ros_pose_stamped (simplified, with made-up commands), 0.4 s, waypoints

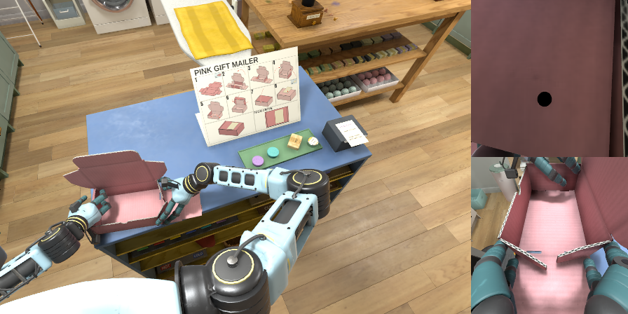R 423 -85 828, 6 76 -65, 100 -7 0, 112, tips 18 -68 130, 19 82 121, -19 64 132, -19 -60 134. L 483 110 848, 80 -17 -58, 4 97 -24, 19, tips 18 30 131, 19 -5 129, -19 -20 131, -19 44 131. Base. Camera 26 -212 1627, 53 -17 -83, -27 -96 2
right_pose: {position: {x: 0.4234, y: -0.0855, z: 0.8281}, orientation: {x: -0.664, y: -0.620, z: -0.306, w: 0.283}}
right_gripper: {position: 0.1117}
right_thumb: {thumb_x: 0.0179, thumb_y: -0.0681, thumb_z: 0.1302}
right_index: {index_x: 0.0186, index_y: 0.0818, index_z: 0.1213}
right_middle: {middle_x: -0.0186, middle_y: 0.0638, middle_z: 0.1318}
right_ring: {ring_x: -0.0186, ring_y: -0.0602, ring_z: 0.1335}
left_pose: {position: {x: 0.4827, y: 0.1104, z: 0.8484}, orientation: {x: -0.037, y: 0.888, z: -0.115, w: 0.443}}
left_gripper: {position: 0.0188}
left_thumb: {thumb_x: 0.0183, thumb_y: 0.0303, thumb_z: 0.1312}
left_index: {index_x: 0.0186, index_y: -0.0047, index_z: 0.1289}
left_middle: {middle_x: -0.0186, middle_y: -0.0196, middle_z: 0.1312}
left_ring: {ring_x: -0.0186, ring_y: 0.0442, ring_z: 0.1315}
base: {forward: 0.0000, left: 0.0000, turn_left: 0.000}

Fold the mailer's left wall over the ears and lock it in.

right_pose: {position: {x: 0.4228, y: -0.0866, z: 0.8225}, orientation: {x: -0.667, y: -0.617, z: -0.309, w: 0.282}}
right_thumb: {thumb_x: 0.0181, thumb_y: -0.0637, thumb_z: 0.1318}
right_index: {index_x: 0.0186, index_y: 0.0777, index_z: 0.1231}
right_middle: {middle_x: -0.0186, middle_y: 0.0645, middle_z: 0.1316}
right_ring: {ring_x: -0.0186, ring_y: -0.0652, ring_z: 0.1319}
left_pose: {position: {x: 0.4740, y: 0.1130, z: 0.8615}, orientation: {x: -0.041, y: 0.889, z: -0.118, w: 0.440}}
left_gripper: {position: 0.0356}
left_thumb: {thumb_x: 0.0183, thumb_y: 0.0263, thumb_z: 0.1312}
left_index: {index_x: 0.0186, index_y: -0.0257, index_z: 0.1309}
left_middle: {middle_x: -0.0186, middle_y: -0.0256, middle_z: 0.1312}
left_ring: {ring_x: -0.0186, ring_y: 0.0318, ring_z: 0.1315}
base: {forward: 0.0000, left: -0.0001, turn_left: 0.000}
